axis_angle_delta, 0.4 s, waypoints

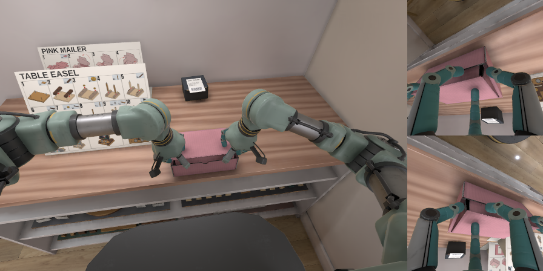R 474 -153 882, 21 18 -96, 8 98 20, 45, tips 0 -31 147, 26 15 146, -26 15 147. L 474 21 880, 20 -19 -96, -6 98 -20, 49, tips 0 32 146, 28 -16 146, -29 -17 146. Base. Head -8 49. Camera 104 -11 1405, 65 -9 -75, -14 -99 0

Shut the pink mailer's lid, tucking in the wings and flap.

right position: -0.3 -0.2 -0.4; rotation: -0.64 0.77 0.03 8.2; gripper: 4.8; thumb: 0.0 -0.1 0.0; index: 0.2 0.1 0.1; middle: -0.3 0.1 0.1
left position: -0.2 -0.1 -0.2; rotation: 0.69 0.72 0.00 8.1; gripper: 4.9; thumb: 0.0 0.0 0.0; index: 0.0 0.0 0.0; middle: 0.0 0.1 0.1
base: 0.0 0.0 0.0
